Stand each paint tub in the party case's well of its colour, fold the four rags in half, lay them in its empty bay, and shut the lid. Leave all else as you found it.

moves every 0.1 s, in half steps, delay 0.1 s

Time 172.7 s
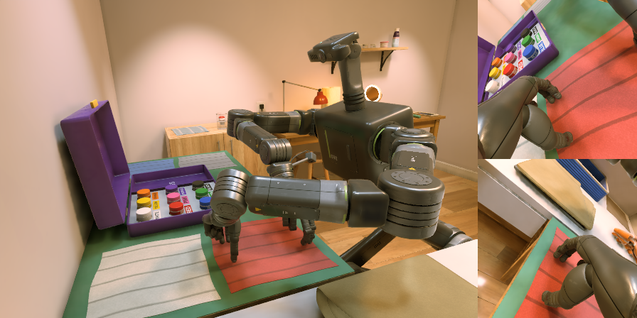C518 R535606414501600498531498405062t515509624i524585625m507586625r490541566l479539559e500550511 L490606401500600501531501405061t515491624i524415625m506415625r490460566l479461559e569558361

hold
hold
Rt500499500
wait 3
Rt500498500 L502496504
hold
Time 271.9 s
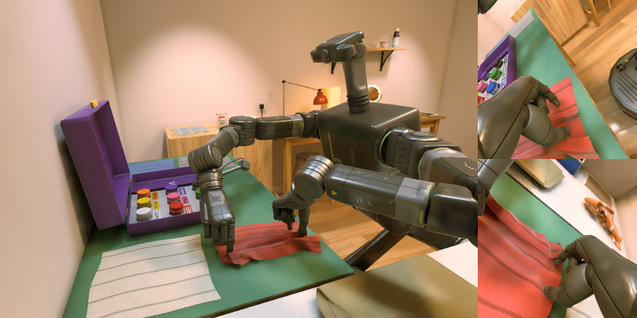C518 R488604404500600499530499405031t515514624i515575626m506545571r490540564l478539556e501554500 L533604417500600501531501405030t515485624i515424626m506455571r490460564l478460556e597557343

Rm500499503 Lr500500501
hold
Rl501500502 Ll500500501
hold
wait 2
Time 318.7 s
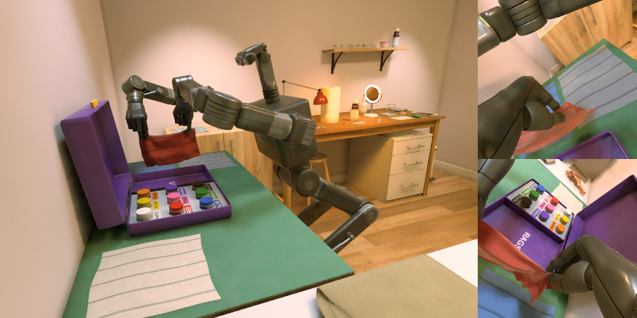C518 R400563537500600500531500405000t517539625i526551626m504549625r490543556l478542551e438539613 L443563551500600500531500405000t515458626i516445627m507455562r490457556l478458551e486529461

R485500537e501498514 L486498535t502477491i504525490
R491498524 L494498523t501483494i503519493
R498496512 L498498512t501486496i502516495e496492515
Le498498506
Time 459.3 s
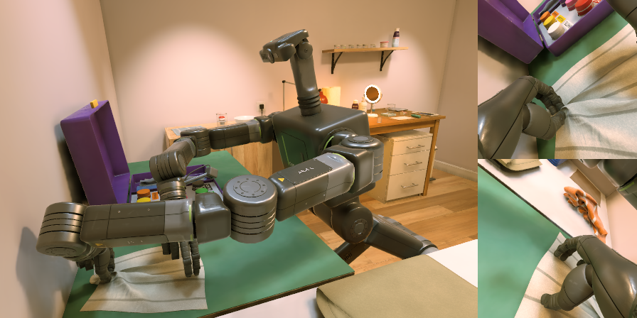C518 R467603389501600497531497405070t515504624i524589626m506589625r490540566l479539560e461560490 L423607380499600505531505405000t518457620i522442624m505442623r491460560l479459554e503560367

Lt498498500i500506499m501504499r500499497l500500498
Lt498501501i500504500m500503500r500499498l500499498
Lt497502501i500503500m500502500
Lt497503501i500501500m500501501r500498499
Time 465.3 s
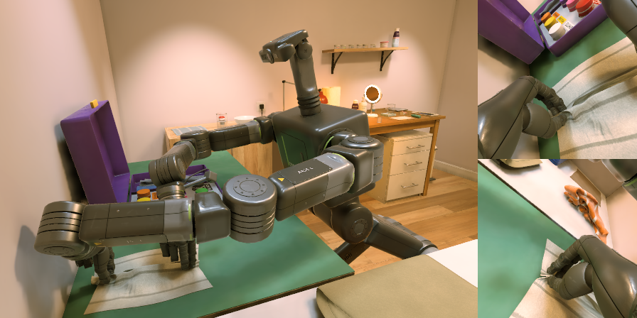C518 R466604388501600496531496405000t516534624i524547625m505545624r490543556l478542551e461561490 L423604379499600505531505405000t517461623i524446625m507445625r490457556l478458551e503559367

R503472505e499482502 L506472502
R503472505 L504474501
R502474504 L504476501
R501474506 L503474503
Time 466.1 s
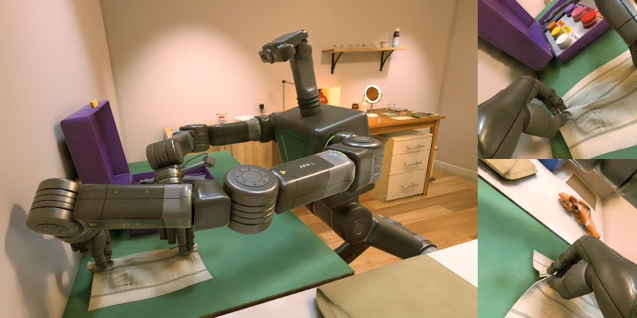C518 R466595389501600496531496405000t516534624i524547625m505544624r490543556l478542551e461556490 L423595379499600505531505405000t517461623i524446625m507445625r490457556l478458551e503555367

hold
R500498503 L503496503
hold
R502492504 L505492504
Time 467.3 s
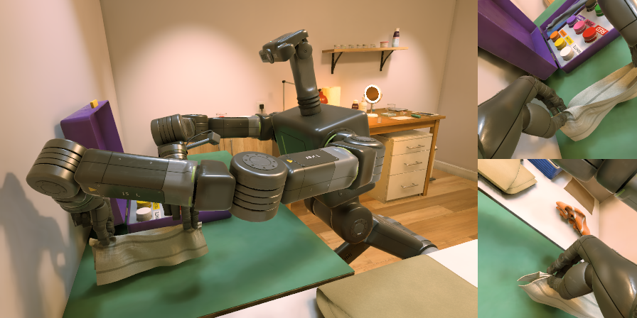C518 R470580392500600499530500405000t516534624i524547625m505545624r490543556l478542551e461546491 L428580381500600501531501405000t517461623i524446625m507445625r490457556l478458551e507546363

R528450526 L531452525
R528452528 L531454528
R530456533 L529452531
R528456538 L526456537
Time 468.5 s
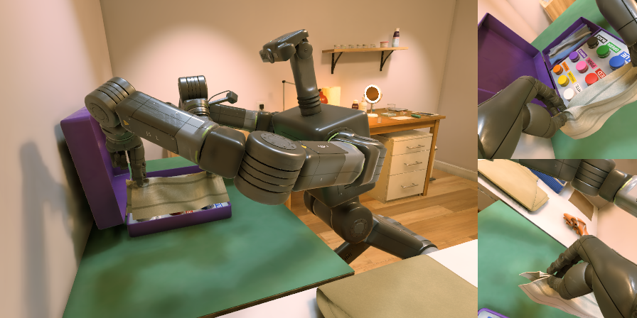C518 R481561424500600500530500405000t516534624i524547625m505545624r490543556l478542551e457536519 L438561412500600500531500405000t517461623i524446625m507445625r490457556l478458551e510538361

R482494578 L481494580
R478496580 L478498580
R477498582 L477498582
R477498582 L478498580e467490559
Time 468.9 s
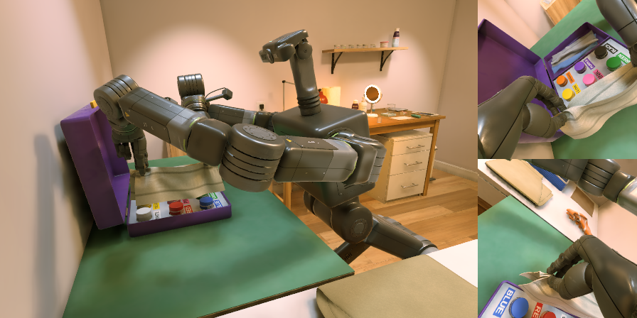C518 R476561440500600499530499405000t516534624i524547625m505545624r490543556l478542551e458540535 L433561428500600500531500405000t517461623i524446625m507445625r490457556l478458551e503536371

R476500579 L478498580e469488563
R479498573 L479498573e472488562
R481498564 L481498564e475496559
R485498550 L485496550
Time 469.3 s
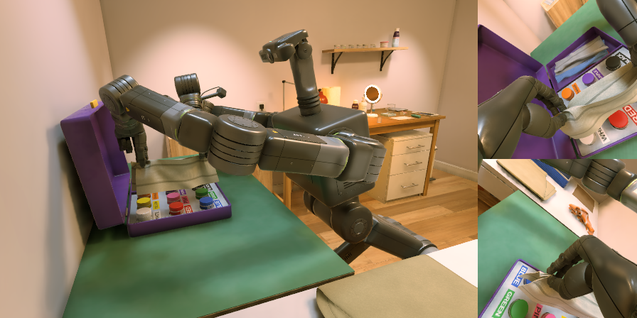C518 R471561456500600499530499405000t516534624i524547625m505545624r490543556l478542551e461544549 L428561444500600500531500405000t517461623i524446625m507445625r490457556l478458551e497534384

R492498535 L492498535
R496498520 L496498520
hold
hold
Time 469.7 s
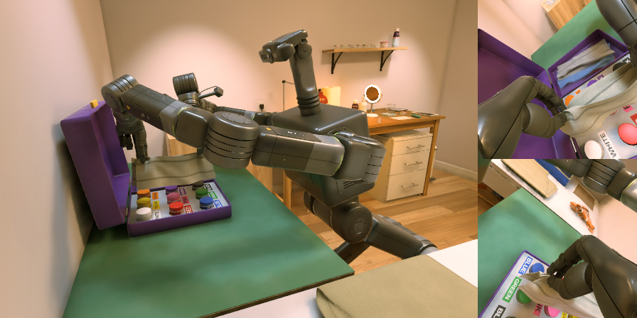C518 R469561461500600500530500405000t516534624i524547625m505545624r490543556l478542551e463545553 L426561449500600500531500405000t517461623i524446625m507445625r490457556l478458551e496534389

hold
hold
hold
R503498497 L501498496
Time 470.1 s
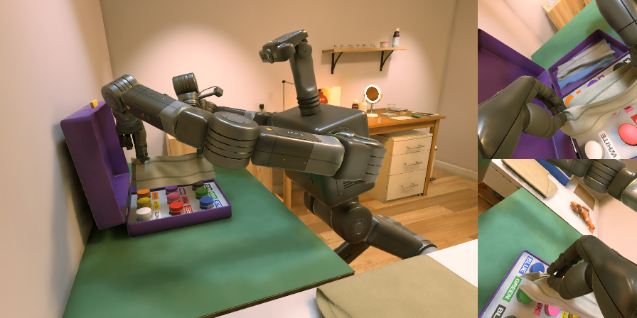C518 R469561461501600500530500405000t516534624i524547625m505545624r490543556l478542551e463545553 L426561449500600500531500405000t517461623i524446625m507445625r490457556l478458551e496534389

L502498494
hold
hold
hold
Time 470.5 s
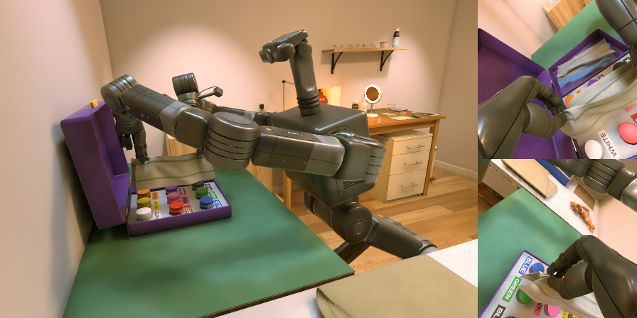C518 R469561461501600500530500405000t516534624i524547625m505545624r490543556l478542551e463545553 L426561449500600500531500405000t517461623i524446625m507445625r490457556l478458551e496534388

hold
hold
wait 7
B500497500
B500489500
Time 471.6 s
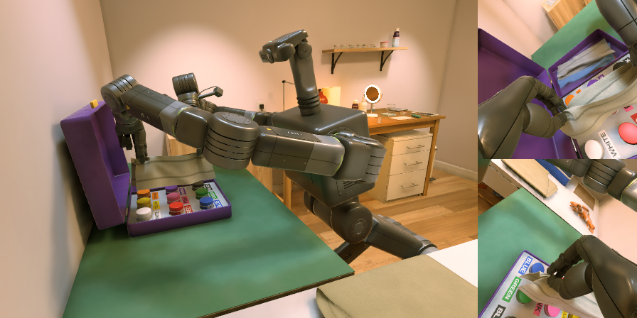C518 R469561461501600500530500405000t516534624i524547625m505545624r490543556l478542551e463545553 L426561449499600500531500405000t517461623i524446625m507445625r490457556l478458551e495534389

B500480500
B500471500
B500463500
B500455500
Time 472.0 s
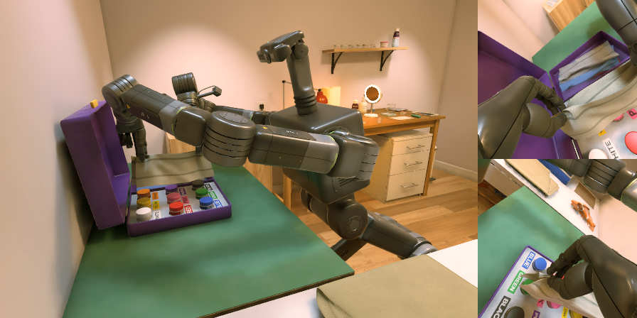C518 R466561469500600500530500405000t516534624i524547625m505545624r490543556l478542551e459545564 L424561458499600501531501405000t517461623i524446625m507445625r490457556l478458551e492534400

B499449501
B499444501
B499440500
B500437500
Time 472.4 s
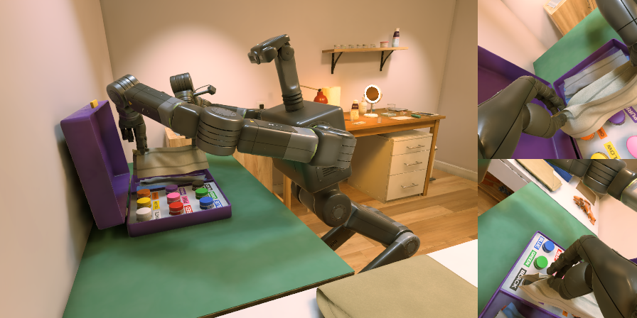C518 R460561491500600500531500405000t516534624i524547625m505545624r490543556l478542551e452545587 L417561479499600500531501405000t517461623i524446625m507445625r490457556l478458551e485534422

B500435501
B500435500
B499436500
B499438500
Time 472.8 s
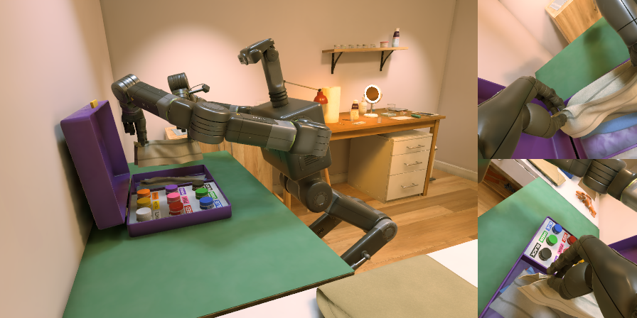C518 R451561518501600500531500405000t516534624i524547625m505545624r490543556l478542551e444545613 L408561506500600500531500405000t517461623i524446625m507445625r490457556l478458551e477534449

B499442501
B500446500
L502498494500500500500 B500452500
L503498497 B500459500
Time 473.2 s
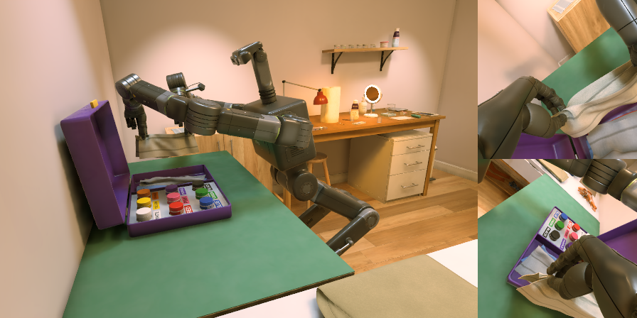C518 R444561542501600500531500405000t516534624i524547625m505545624r490543556l478542551e437545635 L402561530499600500531500405000t517461623i524446625m507445625r490457556l478458551e470534471

B500466501
R505496497 B500475500
B500485500
B500493500
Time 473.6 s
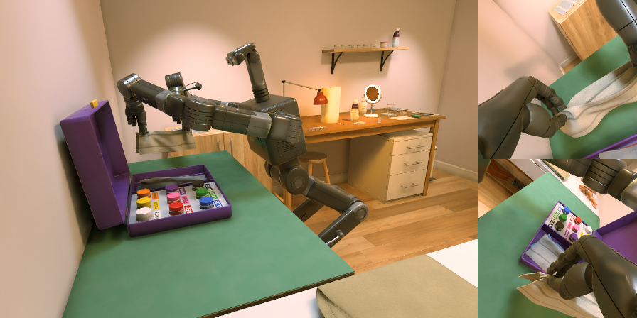C518 R440561554501600500531499405000t516534624i524547625m505545624r490543556l478542551e433545646 L397561542500600500531500405000t517461623i524446625m507445625r490457556l478458551e467534482

hold
hold
hold
hold
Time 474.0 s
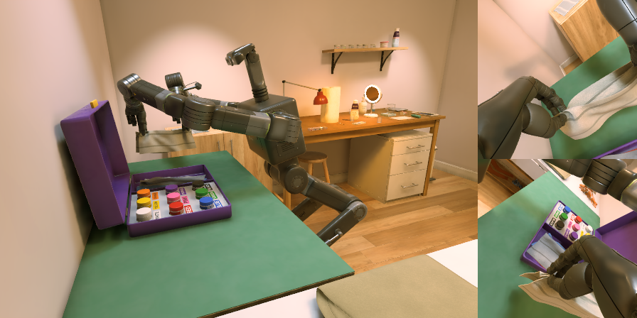C518 R440561554500600500531500405000t516534624i524547625m505545624r490543556l478542551e433545646 L397561542500600500531500405000t517461623i524446625m507445625r490457556l478458551e467534482

hold
hold
hold
hold
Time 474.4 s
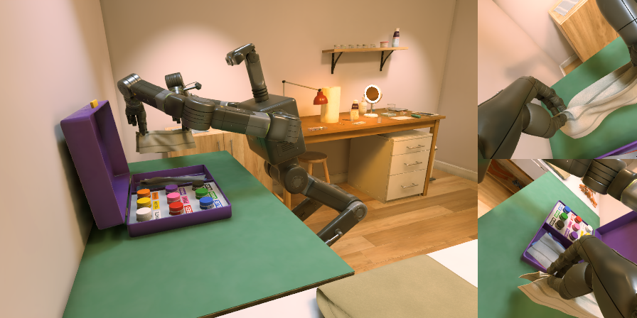C518 R440561555501600500531500405000t516534624i524547625m505545624r490543556l478542551e433545647 L397561543500600500531500405000t517461623i524446625m507445625r490457556l478458551e467534483

hold
hold
hold
hold
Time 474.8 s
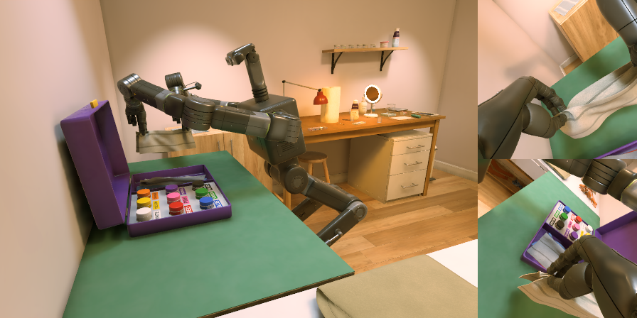C518 R440561555501600500531500405000t516534624i524547625m505545624r490543556l478542551e433545647 L397561543500600500531500405000t517461623i524446625m507445625r490457556l478458551e467534483

hold
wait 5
R503508500 L501508498
R503520500 L498520499
R503534500 L496534499
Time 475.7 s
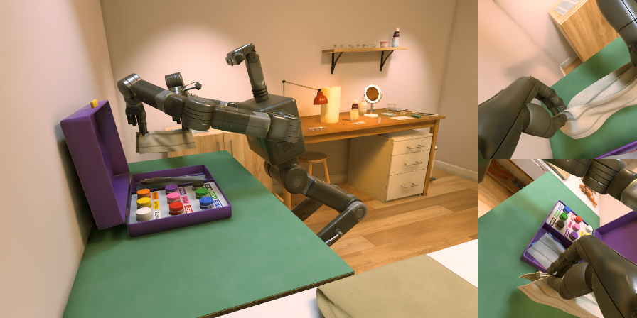C518 R440562555500600500531500405000t516534624i524547625m505545624r490543556l478542551e433546647 L397562543500600500531500405000t517461623i524446625m507445625r490457556l478458551e466535482

R503540500 L494540498
R505542494 L498544490
R507542488 L500542484500500500500
R511540478 L506540477
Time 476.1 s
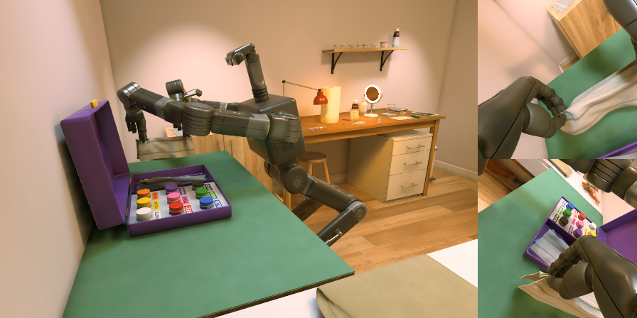C518 R440571555500600500531500405000t516534624i524547625m505545624r490543556l478542551e433550648 L396571542500600500531500405000t517461623i524446625m507445625r490457556l478458551e466541480

R513534472 L511534470
R515530466 L512528463e512514466
R516526461 L513526462
R517522460 L515522460
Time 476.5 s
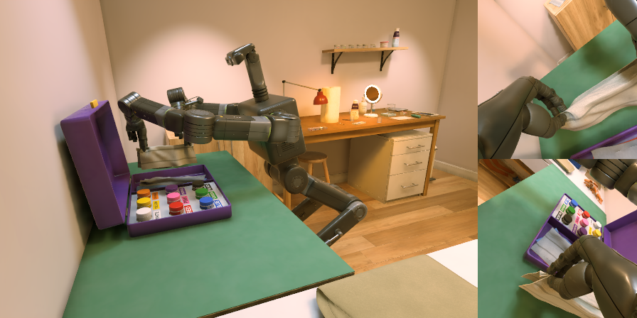C518 R442578549500600500531500405000t516534624i524547625m505545624r490543556l478542551e431553643 L398578536500600500531500405000t517461623i524446625m507445625r490457556l478458551e468544473

R516520459e487500466 L514520457
R517518457 L514516457
R517516457 L514516457
R517516457 L516516456
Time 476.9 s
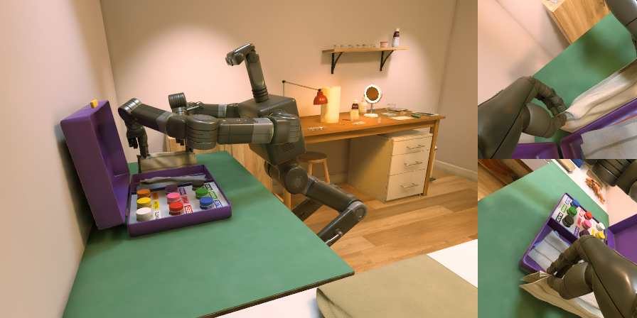C518 R445583540501600500531500405000t516534624i524547625m505545624r490543556l478542551e429553636 L400583528500600500531500405000t517461623i524446625m507445625r490457556l478458551e472548466

R517520457 L514518457
R517522460 L514520457e517510473
R517522460 L513520459e519508474
R517520460 L515518460
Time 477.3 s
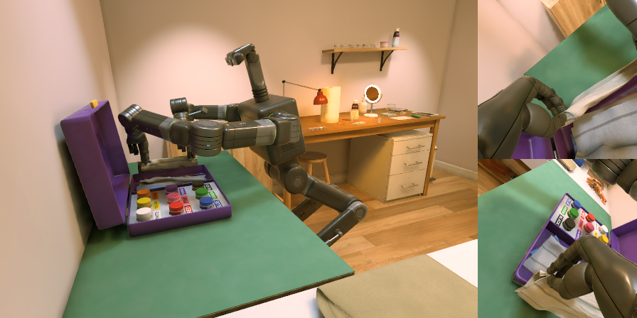C518 R447587532500600500531500405000t516534624i524547625m505545624r490543556l478542551e427555628 L403587519500600500531500405000t517461623i524446625m507445625r490457556l478458551e476550459

R517520460 L513520462
R516522459t502523492 L513520462
R515522460 L512518463
R517520460 L511516465
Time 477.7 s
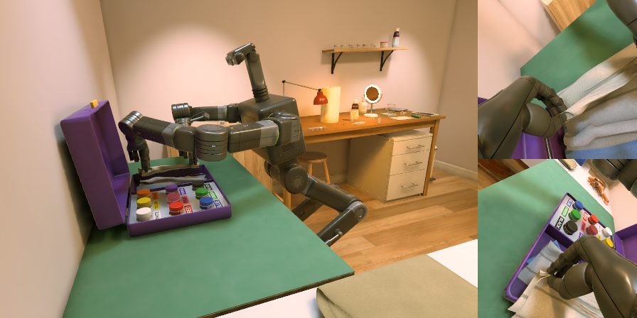C518 R450592523500600500531500405000t516534624i524547625m505545624r490543556l478542551e426557620 L406592511500600500531500405000t517461623i524446625m507445625r490457556l478458551e480553454

R517518460 L514514465
R517516460 L515514463
R516514459 L513512459
R515510463e501498462 L511508465
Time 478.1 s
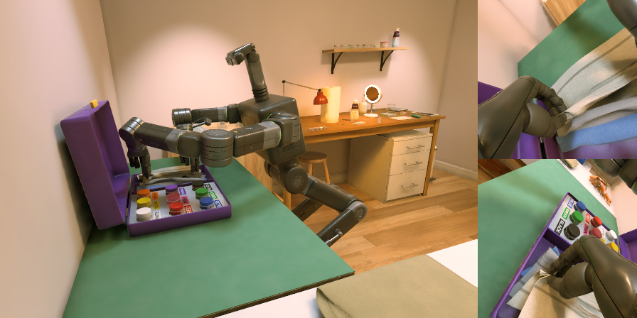C518 R453596515500600500531500405000t516534624i524547625m505545624r490543556l478542551e426559611 L408596504500600500531500405000t517461623i524446625m507445625r490457556l478458551e484556450

R512508473 L509504474e512500489
R509502486 L506500487
R505498497 L503496497
hold
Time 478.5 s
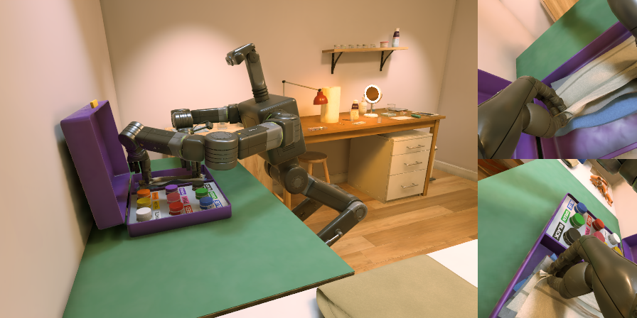C518 R455598510500600500531500405000t516534624i524547625m505545624r490543556l478542551e426558607 L410597499500600500531500405000t517461623i524446625m507445625r490457556l478458551e486556448

hold
hold
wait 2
R503496500t501520492i496491496m500494495r500500501 L501496498t500484494i498509497m499508496
R504496498t500509497i499503500m501506499r500499504l501498502 L501496496t499495498i499500499m499500499r500502503l501502502
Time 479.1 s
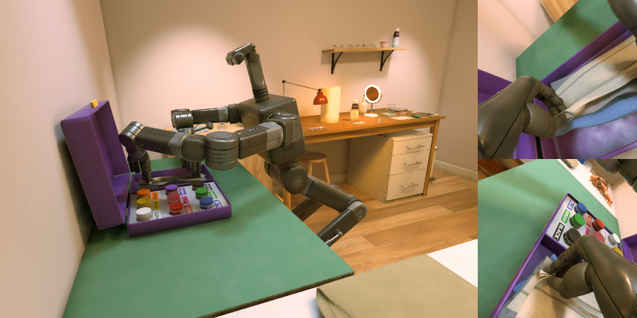C518 R455598510500600500531500405000t516534624i524548625m505545624r490543556l478542551e426558607 L410597498500600500531500405000t517461623i524446625m507445625r490457556l478458551e486556448

R504496495t499496499i501517502m501519501r500498508l500499505 L502496494t498509501i499490500m499490500r500502507l500501504
R504498495t500491500i501518500m501517500r500499506l501498505 L502496494t498514501i500486500m500487500r500502508l500502505
R504498495t500488501i500519500m501520501r500499503l500499504 L504498495t498515501i500487500m500487500l500501504
R503498497t500492501i499510499m500510501r500500502l500500502 L504498495t499509501i500493501m500494501r500501503l500500502
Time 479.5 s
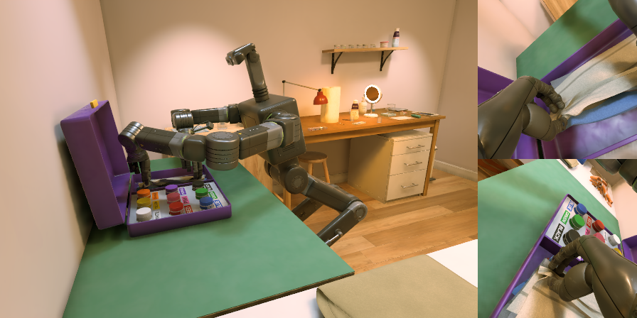C518 R455598509500600500531500405021t515528624i524564625m506564624r490541563l479539556e426558606 L410597497500600500531500405024t515472624i524433625m506433625r490459564l478461556e487556447

R503496497t500498501m500505501r500500502l500500502 L504498495t500503500i500498500r500500502l500500502
R503496497r500500502 L504496495
R504498495t500501500r500500502l501499502 L504496495
R503498497l500500502 L504496495l501500502
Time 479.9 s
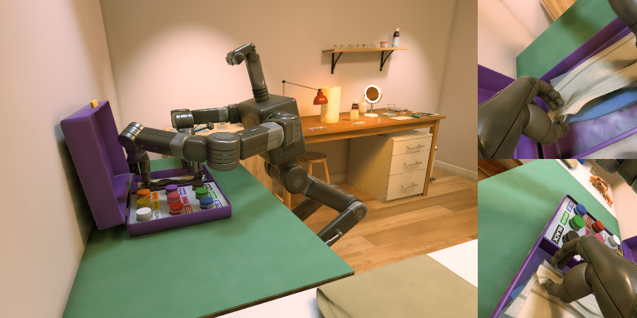C518 R455598508500600500531500405028t515525625i523569625m506569625r490541565l478539558e426558605 L411597495500600500531500405028t515475624i524431625m506431626r490459566l478461558e487556446

R503498497r500499501 L504498495
R503498497l500500501 L504498495
hold
hold
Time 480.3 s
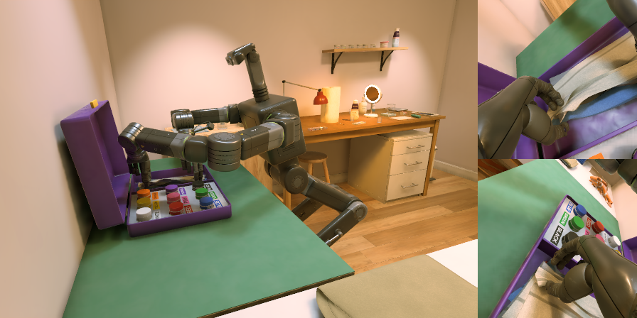C518 R456598507500600500531500405028t515526624i523569625m506569625r490540566l478539560e426558604 L411597494500600500531500405028t515475624i524431625m506431626r490459566l479461559e488556446

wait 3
R502498504
R501498506 L501496506
hold
hold
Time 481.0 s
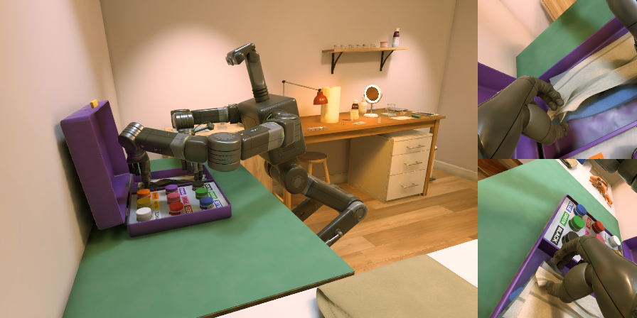C518 R456598507500600500531500405028t515526624i523569625m506569625r490540566l478539560e426558604 L411597495500600500531500405028t515475624i524431625m506431626r490459566l479461560e488556446

hold
R500488503499500502500 L503488503498500499500
R502478504497500500500 L503478503496500499500
R501468506494500501500 L502468504494502498500
R501466508493500499500 L501466508494502498500
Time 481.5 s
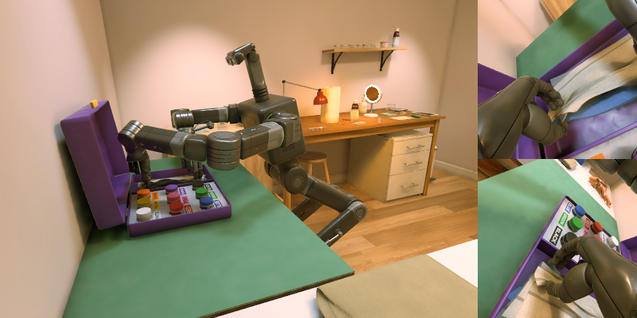C518 R456595507500600499531499405028t515526624i523569625m506569625r490540566l478539560e426557605 L411594494501600498531498405028t515475624i524431625m506431626r490459566l479461560e487554447

R496470517491500498500 L497470516491500498500
R493480528488500495500 L494480523487500497500
R489490538487500494500 L490488534485500496500e473474530
R489498545487500494500 L489496538485500496500
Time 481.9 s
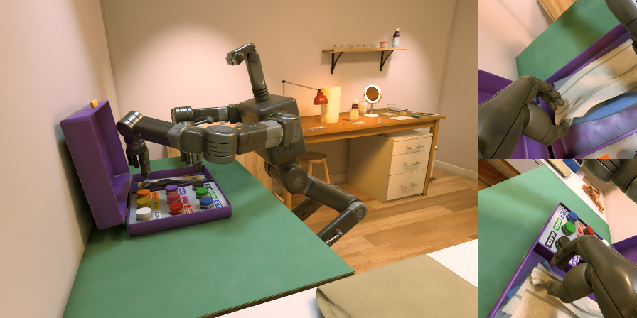C518 R455590511502600492531491405028t515526624i523569625m506569625r490540566l478539560e426558613 L410589497503600491530491405028t515475624i524431625m506431626r490459566l479461560e483549451

R488500547487500497500 L488498540487500497500
R490502544487500497500 L489500538488500495500
R493506533490500497500 L491504529490500497500
R495510522494500498500 L496510520493500499500
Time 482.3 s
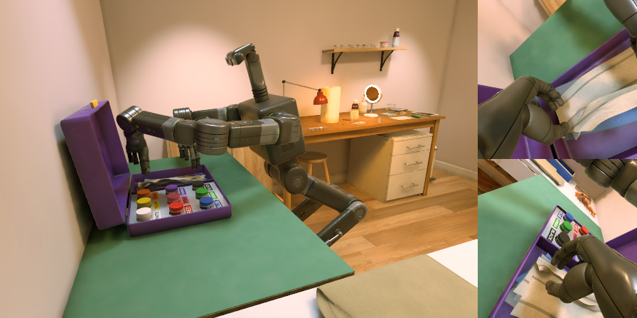C518 R452591519505598482530481406028t515526624i523569625m506569625r490540566l478539560e427564626 L408590505506598482530481406028t515475624i524431625m506431626r490459566l479461560e477547458

R498514512 L498514509497500500500
R499516504 L502516504
R502516501 L503518500
R503516500e500504503 L503518500
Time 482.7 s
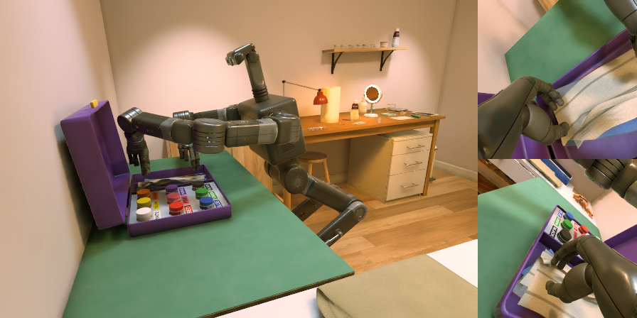C518 R451594521506598480530480407028t515526624i523569625m506569625r490540566l478539560e428567628 L407593507506598480530479407028t515475624i524431625m506431626r490459566l479461560e477548458

R503516500 L502516501
R502516501 L502516501
R502518501 L502518501
R502518501 L503518500
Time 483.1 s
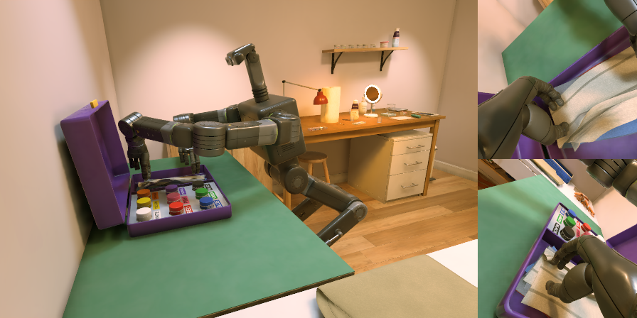C518 R451598522506598481530480407028t515526624i523569625m506569625r490540566l478539560e428568628 L407597507506598480530479407028t515475624i524431625m506431626r490459566l479461560e477551458

R503516500 L503516500
R503514500 L503514500e499502502
L502510501
hold
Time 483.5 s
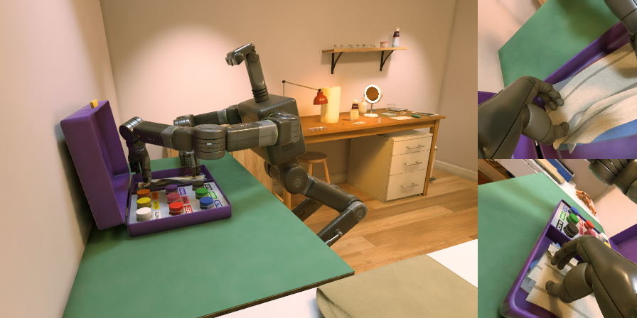C518 R451601521506598481530480407028t515526624i523569625m506569625r490540566l478539560e428569629 L407601506506598480530479407028t515475624i524431625m506431626r490459566l479461560e477552458

hold
hold
R500498500
hold
R502498501 L503498500
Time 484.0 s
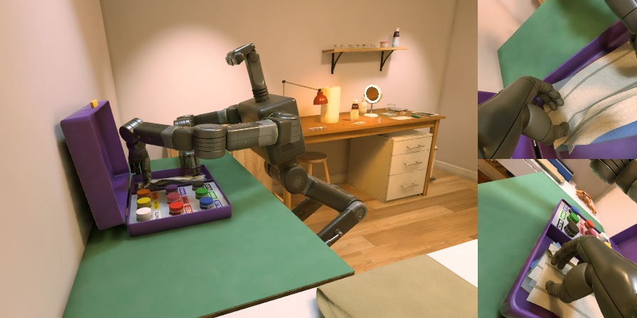C518 R451601521506598481530480407028t515526624i523569625m506569625r490540566l478539560e428569629 L407601506506598480530479407028t515475624i524431625m506432626r490459566l479461560e477551458

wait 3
R502500501
R503500500 L503500500
R504500495 L503500497
R505498494 L505500494
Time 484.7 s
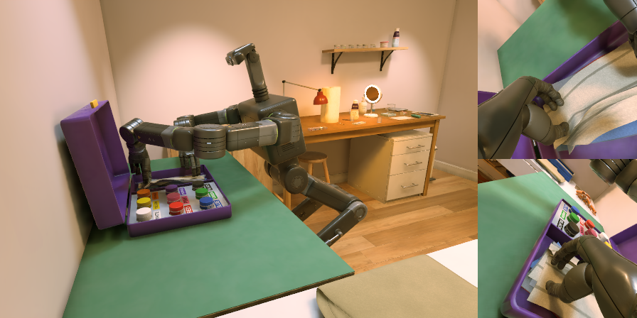C518 R451602521506598481530480407028t515526624i523569625m506569625r490540566l478539560e428570628 L407601506506598480530479407028t515475624i524431625m506432626r490459566l479461560e477551458

R506498492 L505498491
R508498491 L508498491
R508498491 L508498491m500500499
R508498491 L506498489
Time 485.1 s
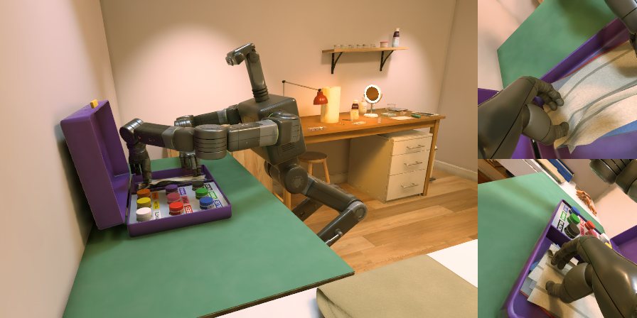C518 R452602519506598481530480407028t515525624i523569625m506569625r490540566l478539560e428570626 L408601504506598480530479407028t515475624i524431625m506431625r490459566l479461560e478552456

R506498492 L505498491
R506498492 L506498492
R506498492 L506498492t500495500i500502500m500502500r500500499l500500499
R508498491 L506498492t501491498i499504499m500504499r500500497l500500497
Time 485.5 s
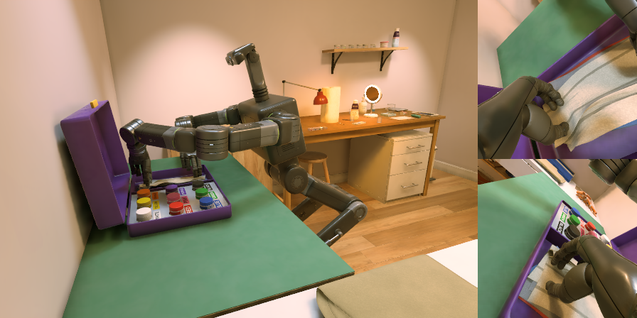C518 R453602518506598481530480407028t515525624i523569625m506569625r490540566l478539560e428570624 L409601503506598480530479407027t515474624i524431625m506432625r490459566l479461559e479552455

R508498491 L508496491t501490498i499505499m500505499
R506498492 L506496492t500494498r500500497
L504498495t499500500i500501500m500501500r500500497l501499498
Lt499503501l501499498
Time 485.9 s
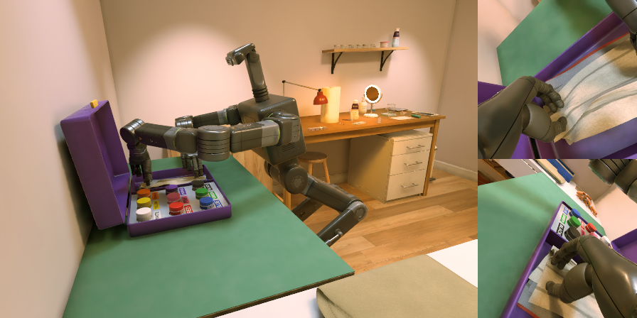C518 R454602516506598481530480407028t515525624i523569625m506569625r490540566l478539560e427570623 L410601501506598480530480407015t516466622i523436624m506436624r490459562l479460556e480552454

Lt500504502m500499501r500500497l500499498
Lr499499499
R503498500 Lt500502501r499500500l500500501
Lr500500502l500501502
Lr500500503
R502494501 L503494500t500501500l500501502
